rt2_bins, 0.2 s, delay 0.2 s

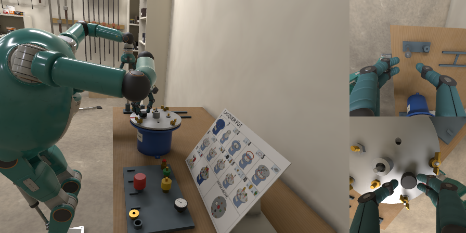R 436 -65 195, 1 0 -100, -82 -58 0, 39, tips 0 -29 146, 12 27 146, -12 28 147. L 395 423 249, 1 0 -100, 100 -1 1, 34, tips 0 26 145, 12 -25 147, -12 -25 146. Base. Camera 296 -1024 561, 27 89 -37, 96 -26 9

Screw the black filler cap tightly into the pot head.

0 128 128 128 127 129 213 177 128 128 128 128 128 128 128 128 128 128 128 128 128 128 128 186 128 128 128 128 128 128 128 128 128 128 128 128
